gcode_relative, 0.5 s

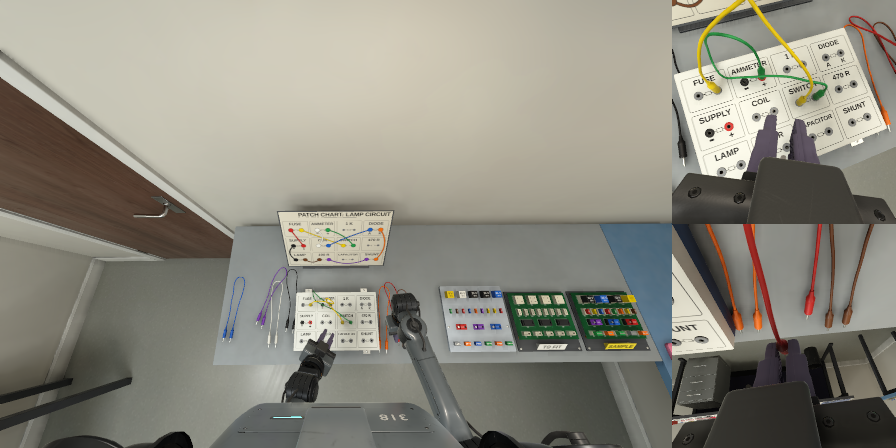R 125 -233 84, -52 -8 -85, 15 -99 0, 10. L 134 30 154, 51 -28 -81, -48 -88 0, 17. Base. Head 0 69. Camera 216 0 1016, 36 0 -93, 0 -100 0

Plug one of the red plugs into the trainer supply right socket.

T1 G91 G1 X6.9 Y40.7 Z56.5 A3.0 B-18.0 C9.0 S0.1
T2 G91 G1 X28.0 Y99.5 Z47.7 A7.4 B13.9 C5.2 S17.1
